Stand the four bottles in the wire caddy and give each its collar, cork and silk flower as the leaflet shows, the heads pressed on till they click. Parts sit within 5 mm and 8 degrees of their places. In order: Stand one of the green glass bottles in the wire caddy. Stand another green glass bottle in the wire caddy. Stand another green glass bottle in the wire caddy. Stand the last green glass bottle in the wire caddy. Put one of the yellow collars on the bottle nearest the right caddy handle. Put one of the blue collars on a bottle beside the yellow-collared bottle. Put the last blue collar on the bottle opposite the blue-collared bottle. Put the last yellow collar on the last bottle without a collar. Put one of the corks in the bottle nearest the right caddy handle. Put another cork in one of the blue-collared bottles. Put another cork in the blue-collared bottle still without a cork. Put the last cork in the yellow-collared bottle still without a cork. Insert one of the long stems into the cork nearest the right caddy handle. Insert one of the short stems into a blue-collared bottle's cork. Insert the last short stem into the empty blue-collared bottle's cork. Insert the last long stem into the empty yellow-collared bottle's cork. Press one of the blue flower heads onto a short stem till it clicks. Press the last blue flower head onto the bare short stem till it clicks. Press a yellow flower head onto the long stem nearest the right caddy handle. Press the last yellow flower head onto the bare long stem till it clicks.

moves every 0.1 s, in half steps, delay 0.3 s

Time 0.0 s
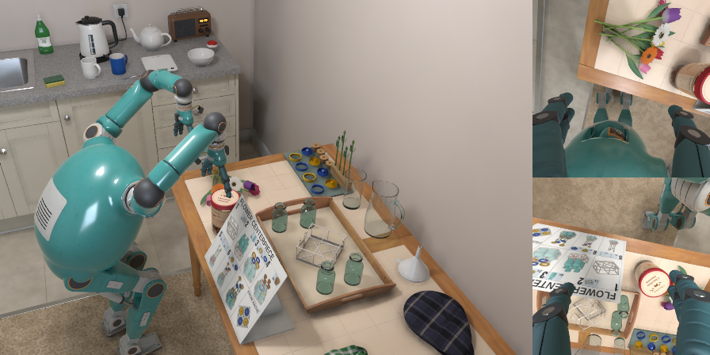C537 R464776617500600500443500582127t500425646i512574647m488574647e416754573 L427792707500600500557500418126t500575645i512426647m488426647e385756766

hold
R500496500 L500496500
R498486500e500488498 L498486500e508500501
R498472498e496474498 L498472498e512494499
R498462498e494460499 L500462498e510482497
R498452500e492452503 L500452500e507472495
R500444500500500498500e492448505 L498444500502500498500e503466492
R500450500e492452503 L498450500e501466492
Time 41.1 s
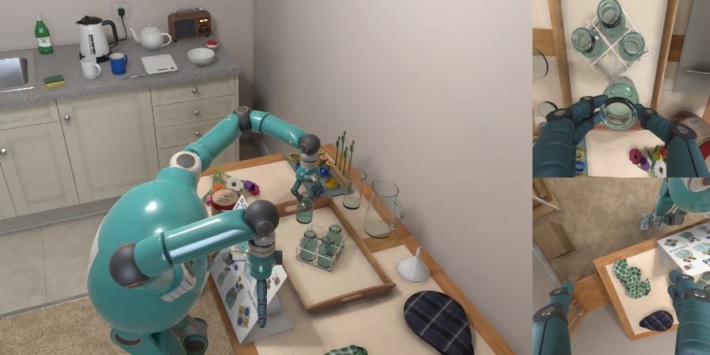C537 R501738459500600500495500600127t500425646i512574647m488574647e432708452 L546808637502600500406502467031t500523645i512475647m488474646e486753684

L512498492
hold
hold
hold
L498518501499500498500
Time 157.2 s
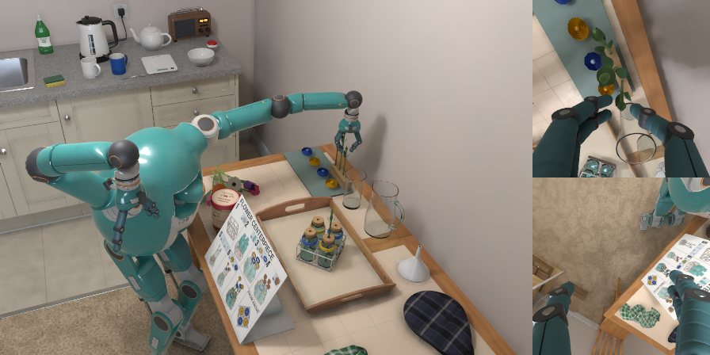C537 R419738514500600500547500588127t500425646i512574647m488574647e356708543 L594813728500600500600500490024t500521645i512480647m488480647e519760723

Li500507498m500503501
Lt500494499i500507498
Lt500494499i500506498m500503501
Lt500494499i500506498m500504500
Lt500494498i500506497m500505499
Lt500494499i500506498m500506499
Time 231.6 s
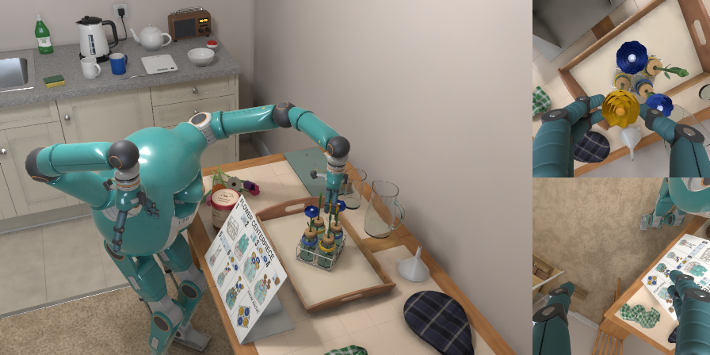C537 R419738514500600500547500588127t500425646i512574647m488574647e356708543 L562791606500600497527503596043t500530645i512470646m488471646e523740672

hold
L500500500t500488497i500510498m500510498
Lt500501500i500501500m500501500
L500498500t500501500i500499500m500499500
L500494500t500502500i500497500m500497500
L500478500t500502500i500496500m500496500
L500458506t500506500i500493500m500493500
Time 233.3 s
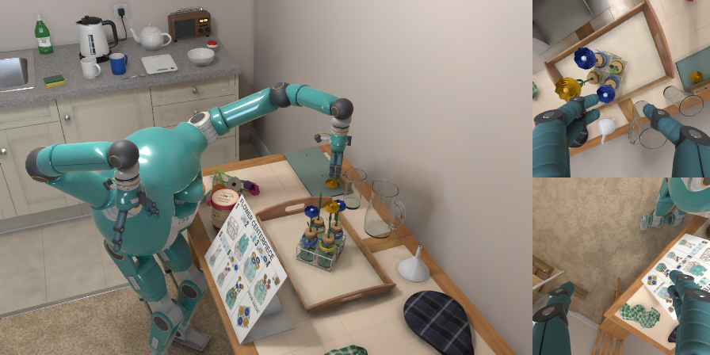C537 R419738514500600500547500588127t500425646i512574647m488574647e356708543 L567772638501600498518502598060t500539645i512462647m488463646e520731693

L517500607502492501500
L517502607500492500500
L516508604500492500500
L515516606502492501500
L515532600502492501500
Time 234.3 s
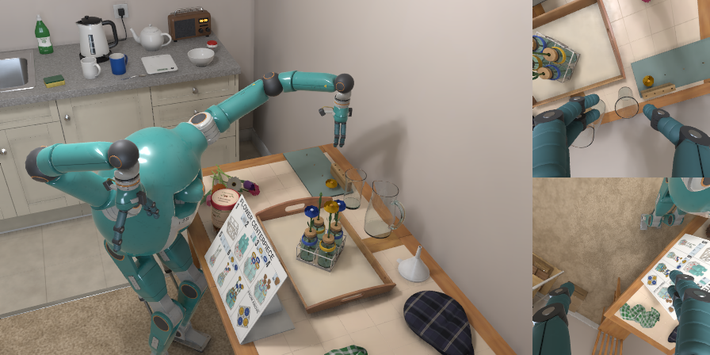C537 R419738514500600500547500588127t500425646i512574647m488574647e356708543 L576778694501600499502501600060t500539645i512462647m488463646e511737726

L507598542501496498500
L505600542501496498500
L506600540500496500500
L508600540500496500500
L507600542500496500500
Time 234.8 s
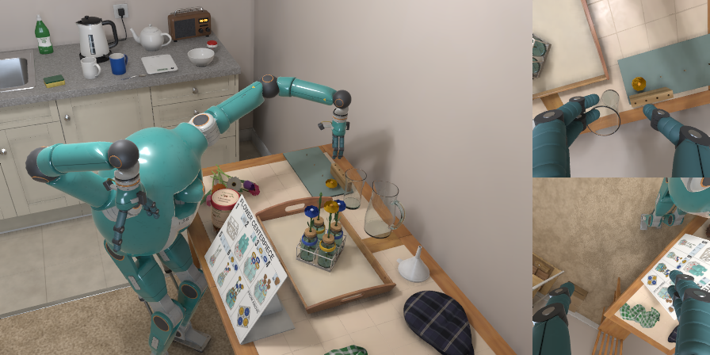C537 R419738514500600500547500588127t500425646i512574647m488574647e356708543 L579804708501600500498500600060t500539645i512462647m488463646e508743734

L506594540500496500500
L505582535501496498500e511520493
L505568529
L504548520
L502534513500498500500
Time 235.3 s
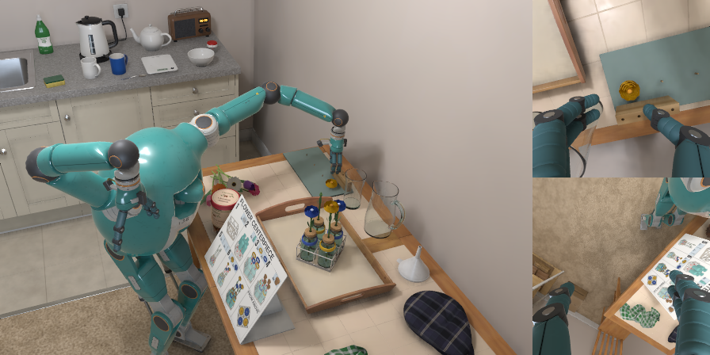C537 R419738514500600500547500588127t500425646i512574647m488574647e356708543 L580831719500600500494500600060t500539645i512462647m488463646e510751736

L500516506
hold
L500500500
hold
L501502498
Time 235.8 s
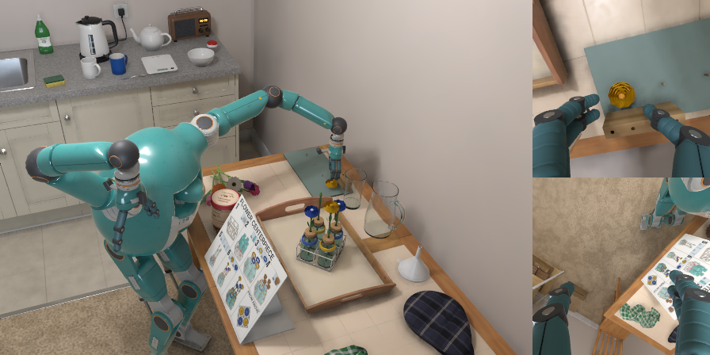C537 R419738514500600500547500588127t500425646i512574647m488574647e356708543 L581841723500600500493500600060t500539645i512462647m488463646e511755734

L500520500
L500538500
L502550501
L502550501
L500540500
L500528500
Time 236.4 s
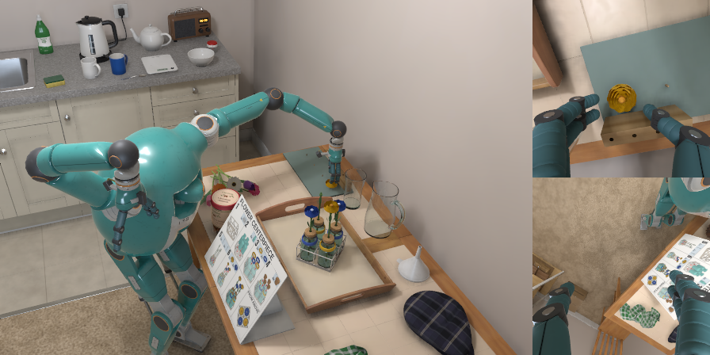C537 R419738514500600500547500588127t500425646i512574647m488574647e356708543 L581846723500600500493500600060t500539645i512462647m488463646e512757734

L500514500
hold
hold
Lt500496500i500504500m500504500
Lt500495500i500505500m500505500
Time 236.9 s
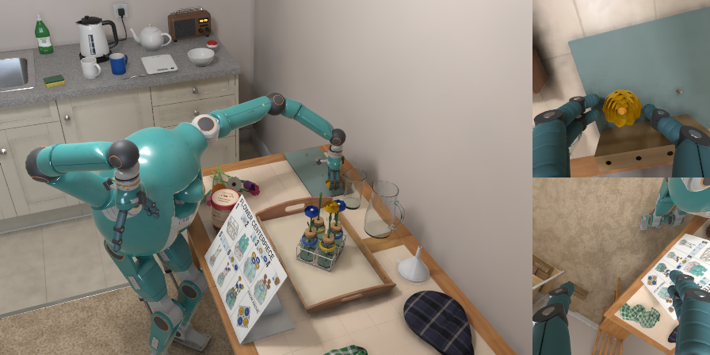C537 R419738514500600500547500588127t500425646i512574647m488574647e356708543 L581854723500600500493500600060t500539645i512462647m488463646e514761732

Li500505500
Lt500496500i500505500m500505500
Lt500496500i500505500m500505500
Lt500496500i500505500
Lt500501500i500505500m500501500
Lt500496499i500503499m500503499
Lt500485497i500510498m500510498
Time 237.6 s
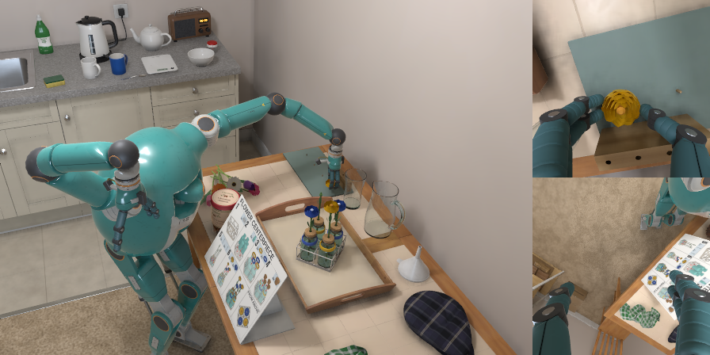C537 R419738514500600500547500588127t500425646i512574647m488574647e356708543 L581854723500600500493500600047t500533645i512469647m488469646e514761732

Lt500476493i500516495m500517496
L500496500t500475492i500518495m500518495
L500478500t500475492i500520494m500520495
L499454497
L496430488500502500500
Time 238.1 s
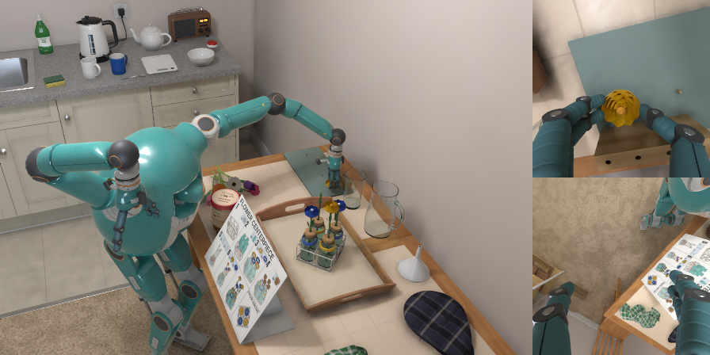C537 R419738514500600500547500588127t500425646i512574647m488574647e356708543 L581854723500600500493500600043t500531645i512471646m488471646e514761732

L495414477500504500500
L494404468500506500500
L491402463500506500500
L491400463500506500500
L491400463499506502500
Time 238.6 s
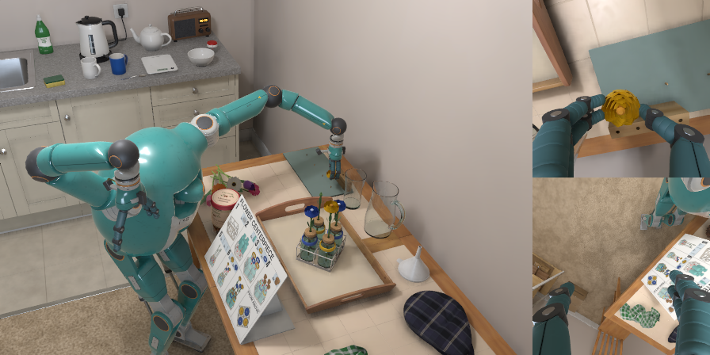C537 R419738514500600500547500588127t500425646i512574647m488574647e356708543 L580837720501600500495500600042t500530645i512471646m488471646e511754735

L491402463499504502500
L492402461499504502500e497470491
L490402459500506500500
L490404454500506500500
L487414443499508502500
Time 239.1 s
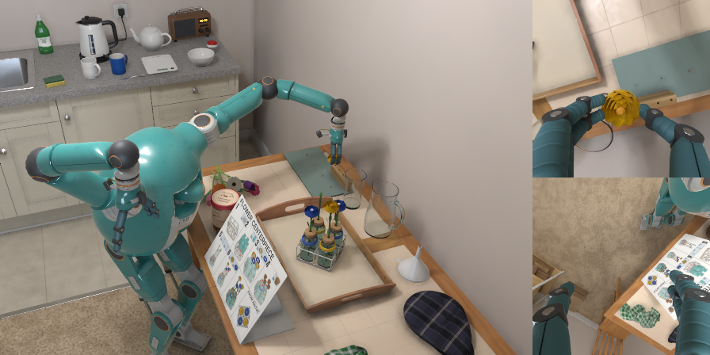C537 R419738514500600500547500588127t500425646i512574647m488574647e356708543 L578810710501600499500501600042t500530645i512471646m488471646e507746737

L485426430499510502500
L482444416500510500500
L479458405500512500500
L478476400499512502500
L478490396499512502500e522484453
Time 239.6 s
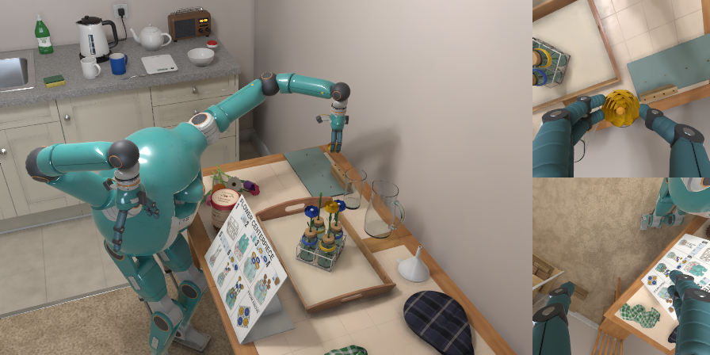C537 R419738514500600500547500588127t500425646i512574647m488574647e356708543 L574786694501600499507501600042t500530645i512471646m488471646e509740732

L478498394500514500500
L478498394500514500500
L478500396497514501500
L478502396497514501500
L478502396498514499500
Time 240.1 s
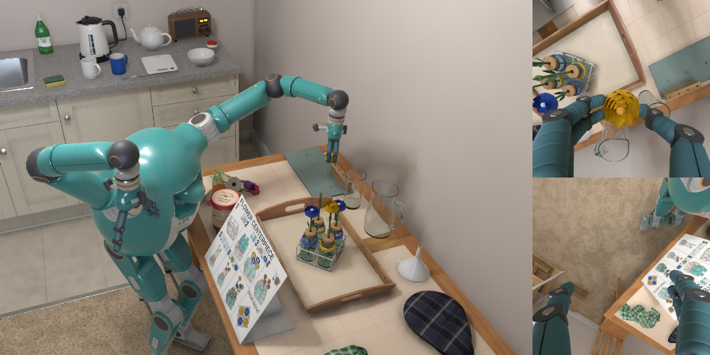C537 R419738514500600500547500588127t500425646i512574647m488574647e357708543 L568782666501600499519500598042t500530645i512471646m488471646e514736721

L477500398498514499500
L480500413500512500500
L483500429500510500500e507492447
L489500450e502490461
L494500466498504499500
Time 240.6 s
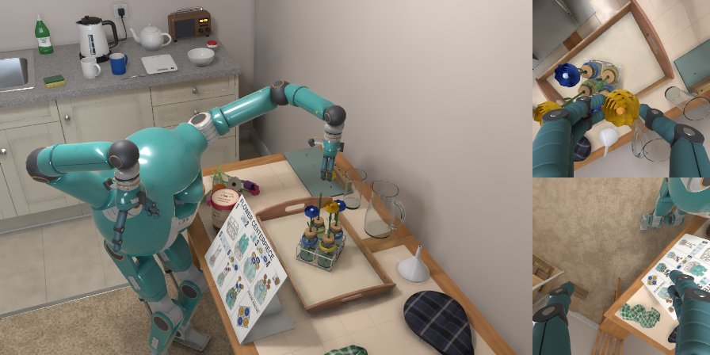C537 R419738514500600500547500588127t500425646i512574647m488574647e357708544 L562782639500600498532502595042t500530645i512471646m488471646e520734703

L497502484
hold
hold
hold
L489510509
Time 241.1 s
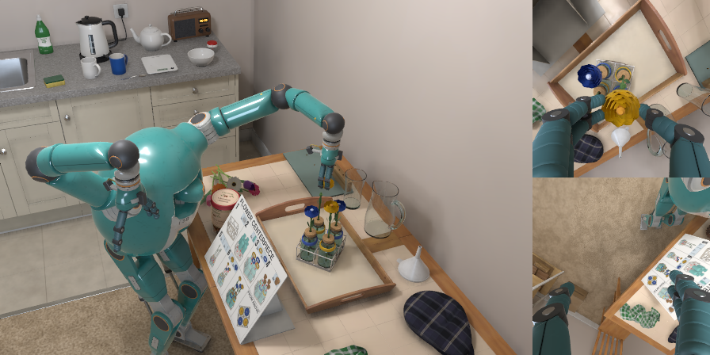C537 R419738514500600500547500588127t500425646i512574647m488574647e356708543 L559782628500600498536502593042t500530645i512471646m488471646e521733694

L479520514499500502500
L481524513
L489522507
L497520503
L500518500
L501516498
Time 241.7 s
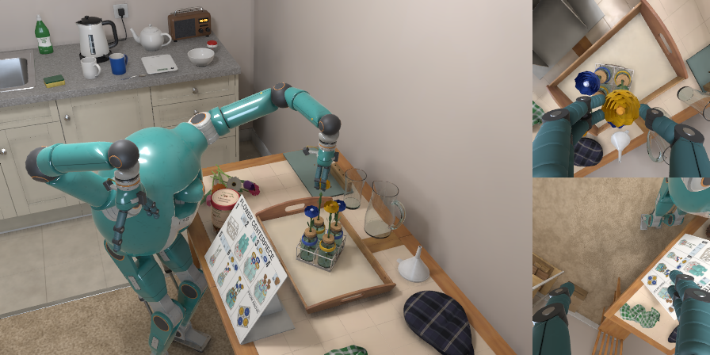C537 R419738514500600500547500588127t500425646i512574647m488574647e356708543 L556785631500600498536502593042t500530645i512471646m488471646e521734698

L499514497
L498516499
L500520500
L502524501
L502526501
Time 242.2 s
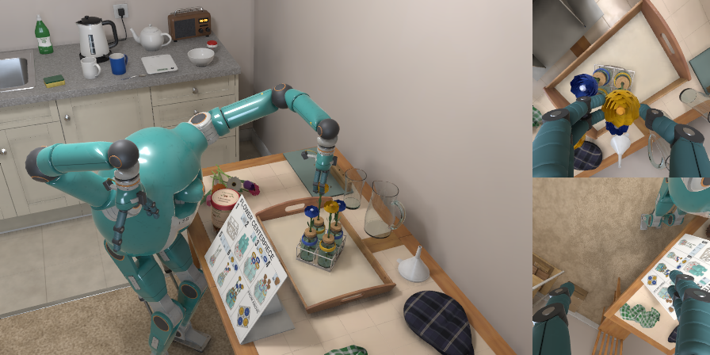C537 R419738514500600500547500588127t500425646i512574647m488574647e356708543 L556789630500600497536503593042t500530645i512471646m488471646e521735699

hold
L499518502
L499514502
L499508502
L499506502
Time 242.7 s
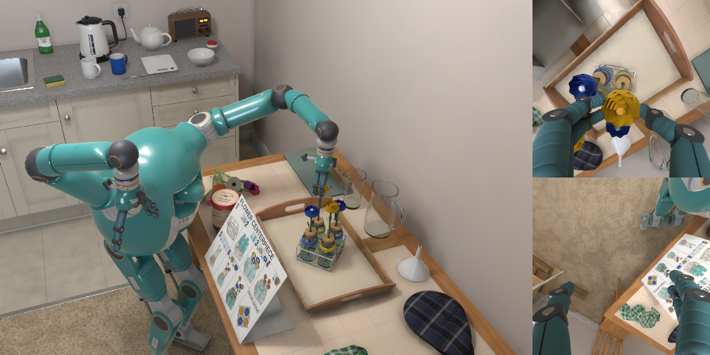C537 R419738514500600500547500588127t500425646i512574647m488574647e356708543 L556791630500600497535503593042t500530645i512471646m488471646e522736699

L499504502
L500502500
hold
hold
hold
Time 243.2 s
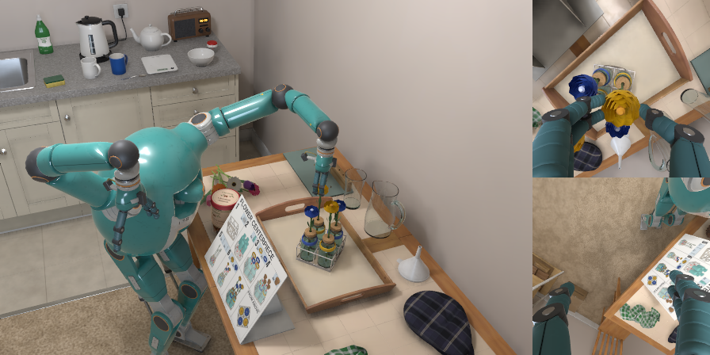C537 R419738514500600500547500588127t500425646i512574647m488574647e356708543 L556791630500600497535503593042t500530645i512471646m488471646e522736699

Lt500487497i500510498m500510498
L499502502t500499500i500501500m500501500
L500500500t500501500i500499500m500499500
L500496500t500502500i500497500m500497500
L500480500t500503500i500496500m500496500
L501460498t500508500i500491500m500492500
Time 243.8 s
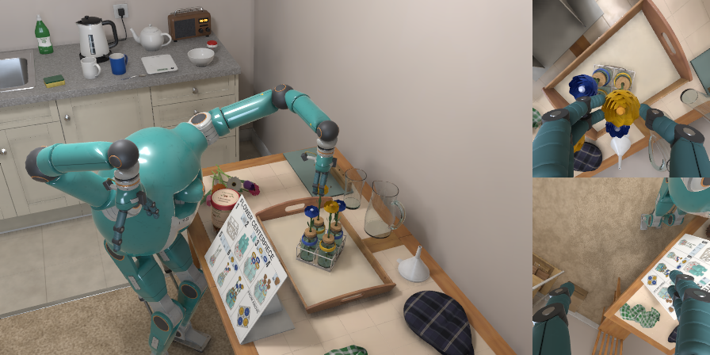C537 R419738514500600500547500588127t500425646i512574647m488574647e356708543 L556791630500600497536503593044t500531645i512471646m488471646e522736699

L496440488t500516500i500484500m500484500
L492430479t500513500
L490432473
L490442472t500503500
L492458479
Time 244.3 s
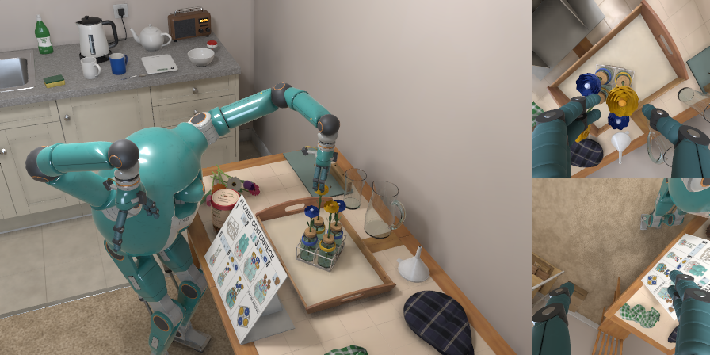C537 R419738514500600500547500588127t500425646i512574647m488574647e356708543 L555783630499600497536503593062t500541645i512461647m488462646e521733697

L496472488
L498486493
hold
hold
hold
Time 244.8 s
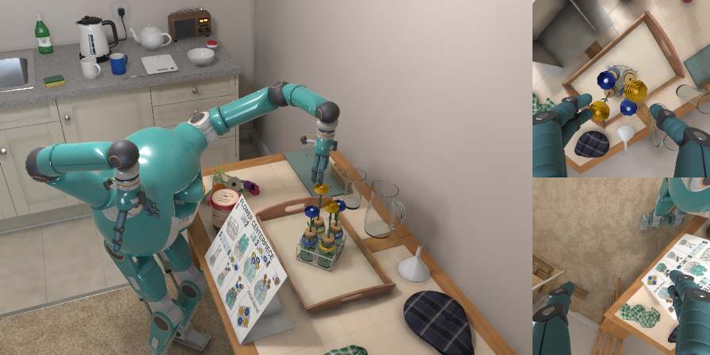C537 R419738514500600500547500588127t500425646i512574647m488574647e356708543 L553769624499600498536502593079t500549645i512452646m488452646e519728690

hold
hold
hold
hold
hold
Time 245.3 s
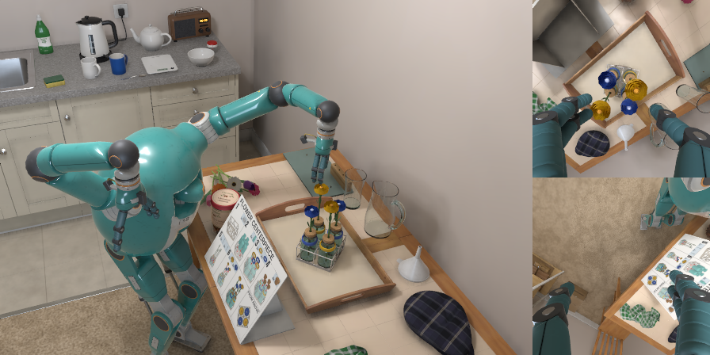C537 R419738514500600500547500588127t500425646i512574647m488574647e356708543 L553768623499600498536502593079t500549645i512452646m488452646e519728689

hold
hold
hold
hold
hold
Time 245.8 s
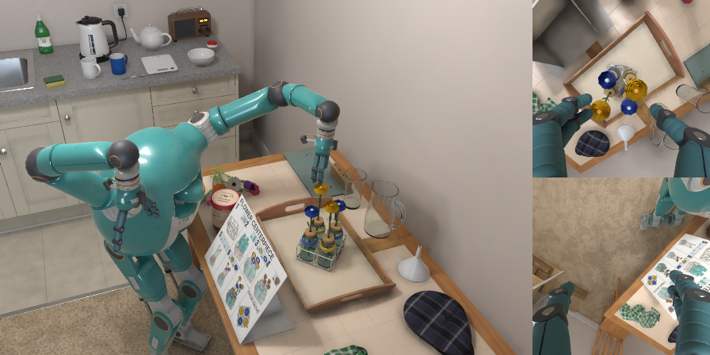C537 R419738514500600500547500588127t500425646i512574647m488574647e356708543 L553769623499600498536502593079t500549645i512452646m488452646e519728689

done
